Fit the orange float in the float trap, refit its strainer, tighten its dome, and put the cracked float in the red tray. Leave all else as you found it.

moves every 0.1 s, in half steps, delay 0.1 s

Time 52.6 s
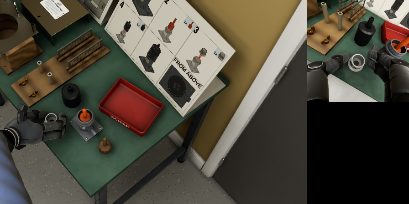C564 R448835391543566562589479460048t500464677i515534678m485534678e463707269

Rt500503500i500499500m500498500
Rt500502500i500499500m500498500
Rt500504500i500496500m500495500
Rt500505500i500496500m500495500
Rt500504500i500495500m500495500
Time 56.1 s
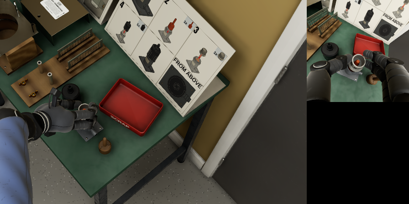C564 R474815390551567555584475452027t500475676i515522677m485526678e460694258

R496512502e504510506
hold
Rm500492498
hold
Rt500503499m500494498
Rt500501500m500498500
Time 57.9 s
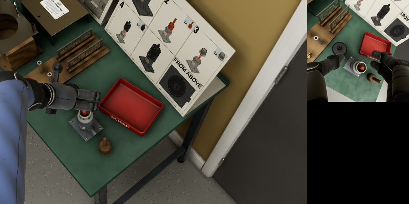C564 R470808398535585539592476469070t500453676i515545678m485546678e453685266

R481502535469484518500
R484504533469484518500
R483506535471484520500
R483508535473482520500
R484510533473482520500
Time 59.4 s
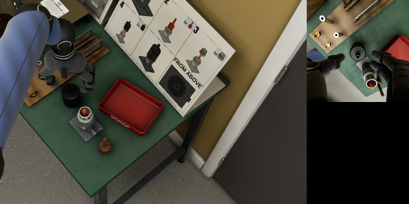C564 R462820412500600500600500502066t500455676i515544678m485543678e437696308

R500582500t500500501i500500501m500499500
R498566498i500499500
R498540498
R496518498
Rt500501499
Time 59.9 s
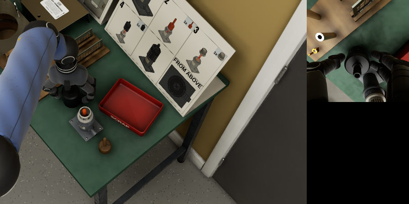C564 R462835411500600500600500502065t500455677i515542678m485543678e440704310

hold
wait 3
Rt500508500i500492500m500491500
Rt500512500i500488500m500488500
Rt500512500i500488500m500488500
Ri500488500m500492500
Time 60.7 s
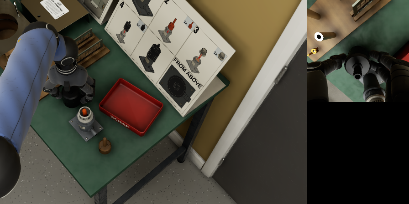C564 R462835411500600500600500502049t500464677i515535678m485535678e441704310

Rt500504499i500497499m500496499
R498498500t500514496i500491497m500490497
Rt500523493i500485495m500483495
Rt500524492i500483495m500482495
R498484500t500525492i500482495m500480494
R498458500
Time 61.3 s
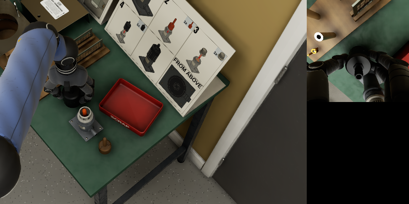C564 R462835411500600500600500502046t500465676i515533678m485534678e441704310

R498430500
R498408500
R498398498
R502392494498498500500
R512406479498490500500
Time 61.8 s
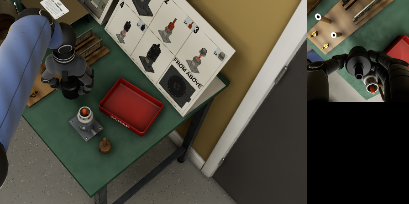C564 R462814411501600500600499503045t500466676i515533678m485534678e435690306

R525432456500478502500
R539460433500470502500
R546482421500466500500e485442453
R541496427500470500500e462434471
R528504440500476500500e459446489
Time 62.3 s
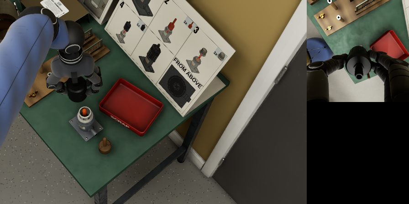C564 R472802397500600500597500526045t500466676i515533678m485534678e430674294

R517506461500484500500e476472498
hold
R502500498500498500500
hold
hold
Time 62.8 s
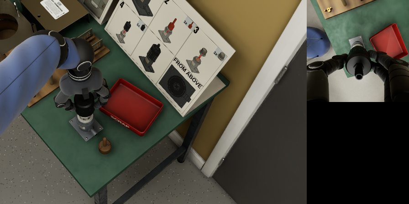C564 R475804390500600500594500535045t500466676i515533678m485534678e427670293

R494516502500488500500e482500525
R492538499500476500500e465496542
R490550499500480500500e479508539
R494548500e506522523
R500538500e517526511
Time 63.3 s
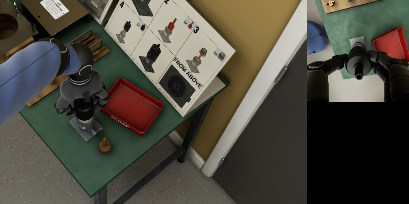C564 R474812390500600500589500546045t500466676i515533678m485534678e422670300

R500524500e514520507
R498516500e512516507
R496512500e510514507
R496508500e508512507
Re506510504
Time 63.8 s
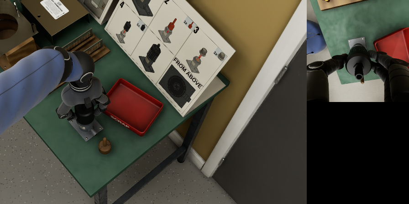C564 R474818390500600500589500546045t500466676i515533678m485534678e424673301

hold
hold
R498500502500538500500
R496500502500576500500e554538474
R496500502500600500500
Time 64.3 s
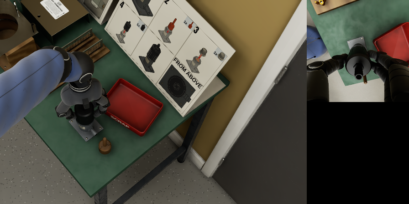C564 R474818390500600500598500521045t500466676i515533678m485534678e429675298

R498500502500610500500e560548474
R496500504500614500500
R496500504500614500500
R498500504500614500500
R498500504498614500500
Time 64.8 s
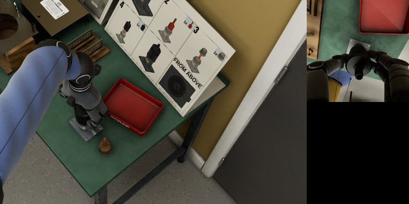C564 R475818390500600501576500435045t500466676i515533678m485534678e440683292

R498500504498612500500
R498500504500610500500
R498500502500610500500
R498500502500610500500
R496500504500602500500
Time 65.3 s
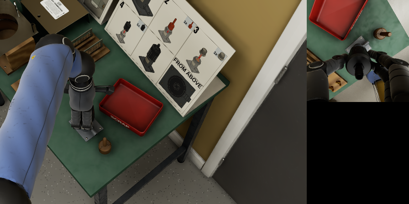C564 R475818390500600500476500403045t500466676i515534678m485534678e451697287

R496500502500594500500e514528501
R496500502500590500500
R496500504500596500500
R498500502500602500500e520540499
R498500502500604500500
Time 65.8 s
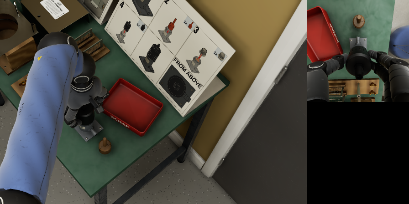C564 R475818390500600500410500457045t500466676i515534678m485534678e456705285

R496500502500604500500
R496500502500604500500
R496500504500602500500
R496500504500602500500e512534503
R496500502500604500500
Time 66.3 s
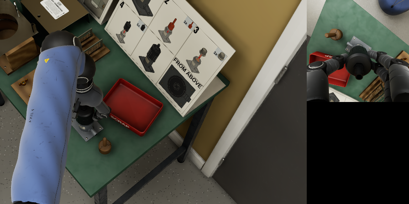C564 R475818389500600500412500548045t500466676i515533678m485534678e461714283

R496500502500604498500
R496500502500602500500
R496500504500600500500
R496500504500600500500e503520508
R496500504500600500500e499508510
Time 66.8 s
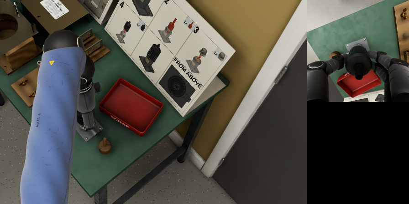C564 R475819389500600500485500599045t500466676i515533678m485534678e464721282

R496500502500600500500e500506506
R496500502500600500500e502510506
R496500502500598500500e500504506
R496500502500598500500e500504506
R496500502500598500500e498498504
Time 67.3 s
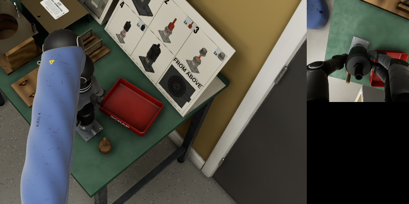C564 R474819389500600500569500572045t500466676i515533678m485534678e463721282

R496500504500594500500e487472509
R496500502500580500500e485464507
R496500502500548500500
hold
R498500500500502500500
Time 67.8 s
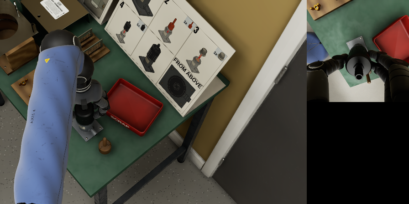C564 R474819390500600500597500524045t500466676i515533678m485534678e461716283

hold
Rt500517495i500487497m500486497
R498498502t500505499i500496499m500496499
R500498502t500499500i500501500m500501500
R500498502t500498500i500502500m500502500
R500498502500492500500t500497500i500503500m500503500e493490508
R498498502500464500500t500497500i500505500m500504500e487476509
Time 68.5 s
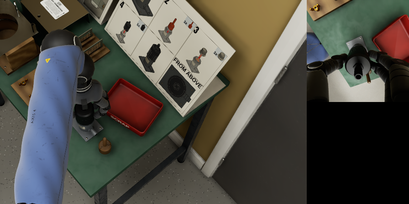C564 R475819390500600500597500524050t500463677i515535678m485535678e461716283

R498496502500432500500t500493500i500507500m500506500
R498498500500410500500t500493500m500505500e485472509
R498496500500402500500t500496500
R496496502500398500500e481466511
R498498502500398500500t500501500
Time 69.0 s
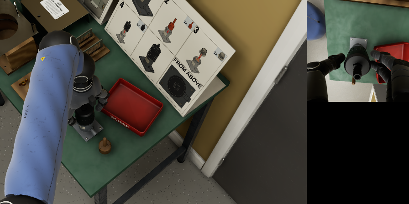C564 R475819390500600500558500582064t500455677i515542678m485542678e456706285

R498498500500396500500e479468511
R498498500500394500500
R498496502500392500500e473462514
R498496502500392500500
R498496502500392500500e471464516
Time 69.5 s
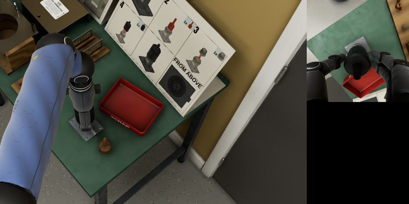C564 R475819390500600499465501594064t500456677i515542678m485542678e450695288

R498498500500394500500
R498498500500392500500e467464518
R498498500500390502500
R498496500500388500500e462464521
R496498502502386500500
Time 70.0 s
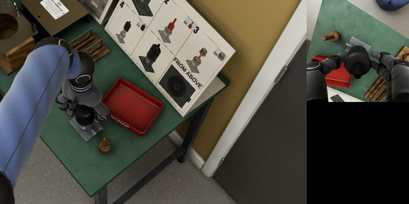C564 R475819390500600499402500521064t500456677i515542678m485542678e440684292

R496496502502386500500e460468525
R498496502500388500500
R498496500500388500500
R498498500500388500500e460478529
R500498500500390500500
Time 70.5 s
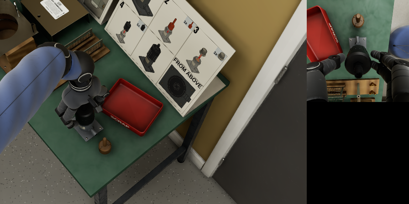C564 R475819390500600499426500433064t500456677i515542678m485542678e431677297

R498498500500396500500
R498496500502400500500e483494513
R498496500502402502500e500504502
R498498500500402502500e508508501
R498498500500402500500e508508503
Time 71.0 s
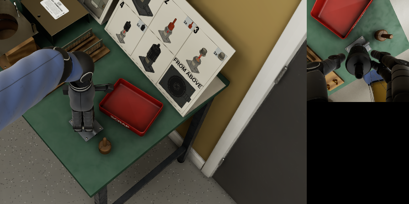C564 R475819390500600500522500402064t500456677i515542678m485542678e423673302

R498496502500402500500e506506500
R498498500500404500500e504508502
R498498500500404500500e504508502
R498498500500402500500e506508502
R498496500500400500500e506506502
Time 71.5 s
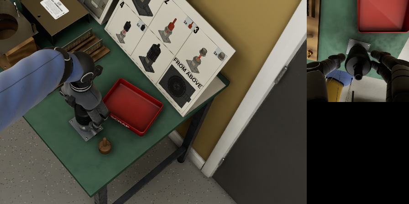C564 R475819390500600500590500456064t500456677i515542678m485542678e423673302

R498498500500402500500e506506502
R498498500500408500500e504508502
R498498500500420500500e504508504
R498496500500450500500
R496496500500480500500
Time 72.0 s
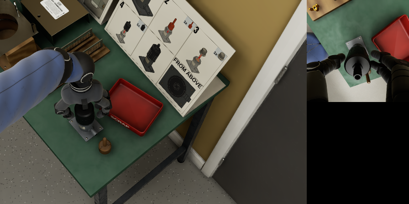C564 R475819390500600500594500535064t500456677i515542678m485542678e423672302

R496498502
hold
Rt500503500i500497500m500497500
R498500500500492500500t500512500i500489500m500488500e510510501
R498500500500484500500t500512500i500488500m500488500e510512501
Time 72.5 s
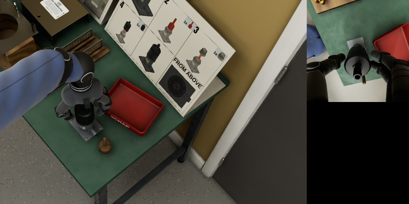C564 R475819390500600500592500539061t500458677i515541678m485541678e423673302

R498498500500488500500t500512500i500488500m500488500
R500496500500500500500t500501499i500498500m500499499
R500498500500532500500t500509497i500496499m500493498e533522486
R498500500500570498500t500519494i500489497m500486496e556534472
R498498500500596498500t500526492i500484495m500480495
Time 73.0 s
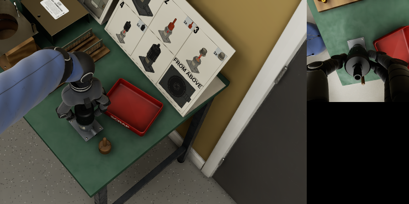C564 R475819390500600500595500531048t500463677i515532678m485534678e429676298

R498498500500608500500
R498498500500612500500t500525492i500483495
R498498500498612500500
R496498500498604500500m500480494e531534490
R496498500500594500500
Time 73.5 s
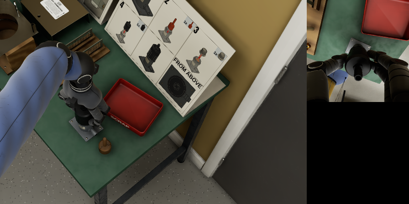C564 R475819390500600500584500445046t500464676i515532678m485534678e439683293

R496498500500592500500
R494498500500600500500
R494498502500608500500
R494498502500608500500e530544494
R494498502500608500500
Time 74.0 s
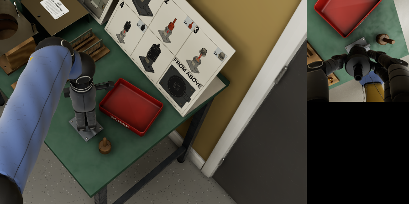C564 R475819390500600500496500400046t500465676i515532678m485534678e449694287

R494498504500608500500
R494498504500606500500
R494498504498604500500
R494498506500604500500e518540503
R494498506500602500500
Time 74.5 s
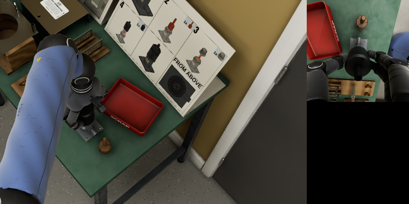C564 R475819389500600500421500439046t500464676i515532678m485534678e455703285

R494498506500602500500
R494498506500602500500
R495498508500602498500
R495498508500602498500e512536505
R495498508500602500500e510532505
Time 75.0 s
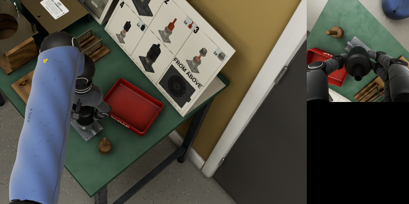C564 R475819389500600500408500538046t500464676i515532678m485534678e461714283

R497498508500602500500e510534505
R497498508500604500500e510536505
R498498506500604498500e508532505
R498498506500600498500
R500498506500598498500e504520506
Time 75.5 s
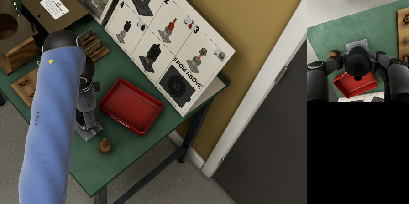C564 R474819389500600500477500597046t500464676i515532678m485534678e463722283

R500498506500598500500e500506506
R500498504500598498500e498500506
R500498504500598498500e498502506
R500498504500598500500e497502508
R500498502500596500500e495494508
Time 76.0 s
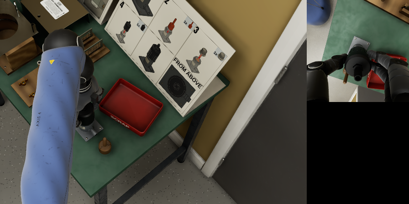C564 R474819390500600500555500584046t500464676i515531678m485534678e463722283

R500500502500594498500e487470507
R500500502500582498500e483458507
R498498500500548500500
R498498500500516500500e496492504
hold
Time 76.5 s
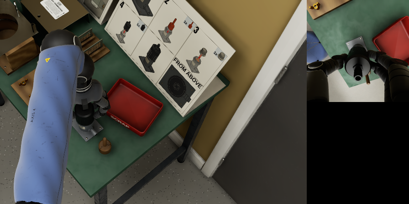C564 R475820390500600500597500524046t500464676i515532678m485534678e461716284

hold
Rt500517496i500488497m500486497
R498496500t500505499i500496499m500496499
Rt500499500i500501500m500501500
R498498500500492500500t500498500i500502500m500502500e496494506
R498498500500464500500t500497500i500503500m500503500e481462509
R498496502500432500500t500496500i500505500m500504500
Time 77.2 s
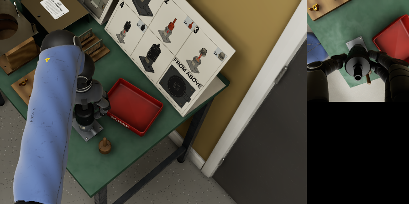C564 R475819390500600500596500528051t500461677i515534678m485536678e459712284

R496496502500410500500t500493500i500509500m500506500e477460514
R498498502500400500500t500496500i500507500
R498496502500402500500
R498498500500408500500e481472509
R498498502502410500500m500501500e487480507
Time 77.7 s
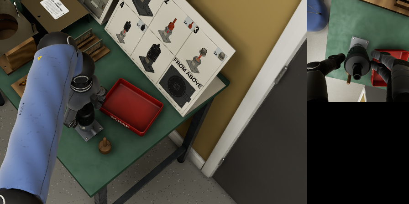C564 R475819390500600499552501586063t500456677i515542678m485541678e455704286

R498498502502402500500
R498498502500396500500
R496496502500394500500e473466518
R496496502500392500500
R498496500500390500500e467464520
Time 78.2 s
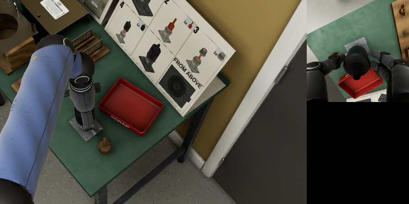C564 R475819390500600500455500589064t500456677i515542678m485542678e448693288

R498498500500388500500
R498498500500388500500e464464524
R498496500500388500500
R498496502500386500500
R498498500500388500500e460472525
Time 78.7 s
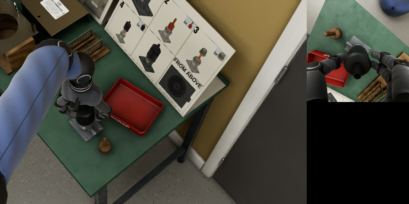C564 R475819390500600499400500507064t500456677i515542678m485542678e438682294

R498498502502388500500
R498496500502388500500e456472529
R498496500500386500500
R498496500500388500500
R498498502500394500500e474492522
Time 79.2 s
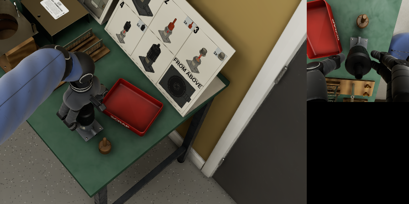C564 R475819390500600499444500417064t500456677i515542678m485542678e425674301

R498498500500400500500e491500509
R500498498502402500500e504504502
R498498500502402502500e506506500
R498496500500402500500e506508502
R498496500500402500500e506508502
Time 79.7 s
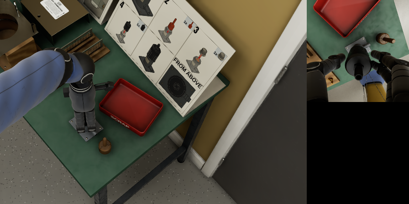C564 R475819390500600500533500406064t500456677i515542678m485542678e423673302

R498496500500402500500e506508502
R498498500500402500500e506508502
R496498500500402500500e506510504
R498498500500406500500e506508504
R498498502500414500500e506508504
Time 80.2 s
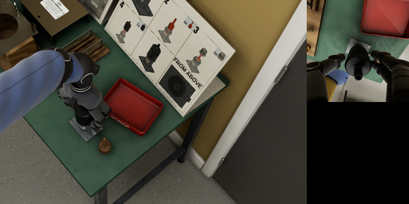C564 R475819390500600500595500468064t500456677i515542678m485542678e423673302

R498498502500444500500
R498498500500478500500
hold
R496496500500500500500
Rt500503500i500498500m500498500e508510501
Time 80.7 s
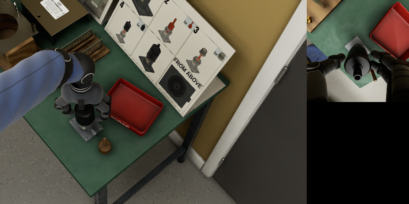C564 R475819390500600500600500501064t500456677i515542678m485542678e423673303

R498498502500492500500t500511500i500489500m500489500e514512497
R500498500500484500500t500512500i500488500m500488500e518514495
R500496500500488500500t500512500i500488500m500488500
Rt500501500m500499500
R498498500500526498500t500509497i500497499m500495498
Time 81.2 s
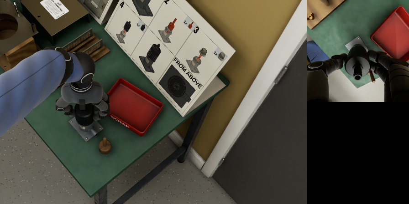C564 R475819390500600500600500508048t500463678i515532678m485534679e425674301

R498500500500560498500t500518494i500491497m500488496
R498500500500586500500t500526491i500485495m500481495
R498498500500602500500i500484495e539530483
R498498500500610500500t500525492i500483495m500481495
R498498500500612500500
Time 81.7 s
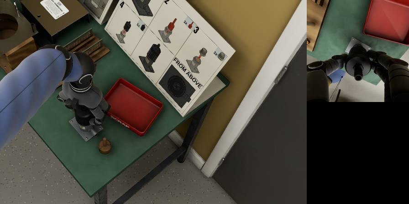C564 R475819390500600500583500444046t500465676i515532678m485534678e434679296

R496498500500612500500
R496498500500614500500
R496498500500614500500
R494498500500612500500
R494498502500612500500e535546490
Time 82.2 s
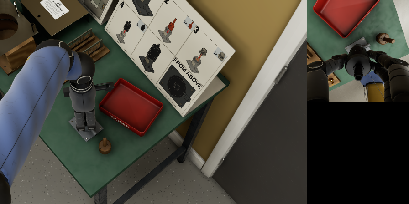C564 R475819390500600500494500400045t500465676i515532678m485534678e445689289

R494498502500610500500
R494498504500608500500
R494498504500606500500
R494498504500608500500e526546496
R494498506500608500500
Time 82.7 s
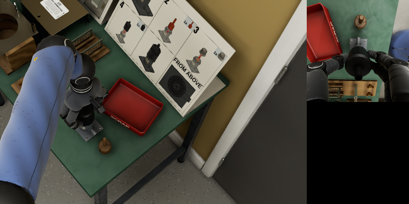C564 R475820389500600500417500444045t500465676i515532678m485534678e452698286

R494498506500606500500
R494498506500604500500e520544499
R496498506500604498500
R495498508500602498500
R495498508500602500500e514538505
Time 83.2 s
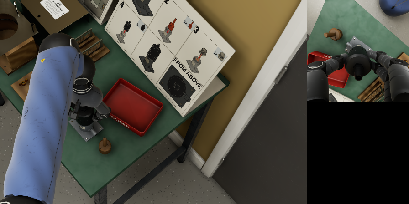C564 R475820389500600500411500546045t500465676i515532678m485534678e459711283

R497498508500602500500e510532505
R498498506500602498500
R498498506500602498500
R500498506500604500500
R500500506500602500500e508532507
